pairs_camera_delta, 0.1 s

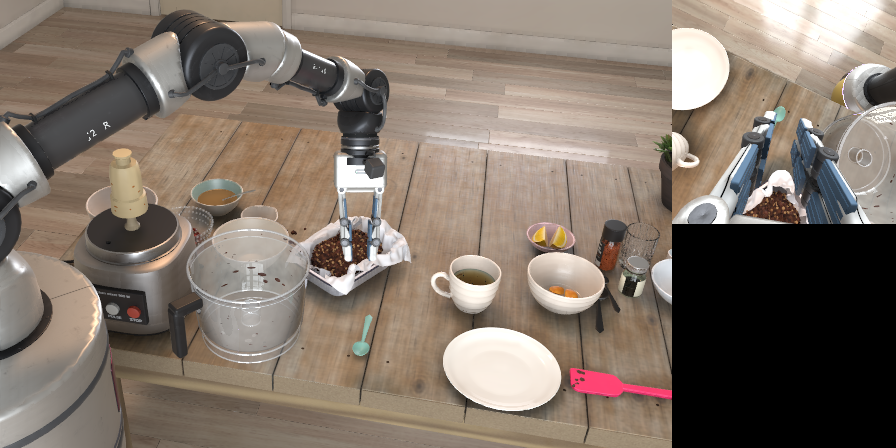R 40 37 1328, 0 98 19, -100 1 -2, 27. Camera 1731, 3 -83 -56

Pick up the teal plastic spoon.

position x=+12 y=+16 z=+14 rotation rx=+2.1 ry=+7.8 rz=+6.4
